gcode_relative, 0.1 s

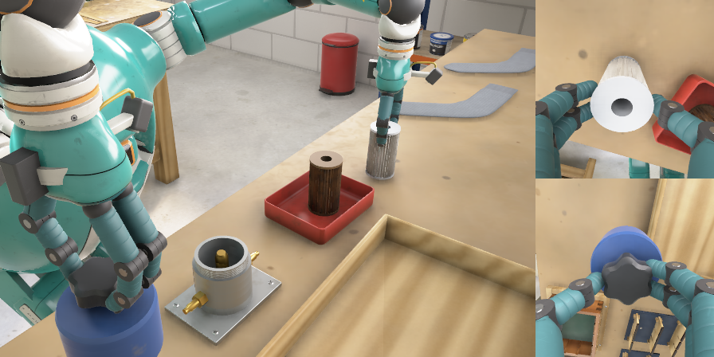R 420 -426 1082, -1 0 -100, 99 -11 -1, 37, tips 0 -28 145, 12 27 146, -12 27 146. L 580 198 938, -1 0 -100, -1 -100 0, 47, tips 0 31 145, 12 -33 146, -12 -32 146. Base. Camera 653 -664 1365, -28 80 -54, 94 33 -1

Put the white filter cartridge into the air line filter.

T1 G91 G1 X0.0 Y0.0 Z0.0 A0.0 B0.0 C0.0 S22.6
T2 G91 G1 X-0.1 Y-0.4 Z15.7 A0.0 B0.0 C0.0 S31.7
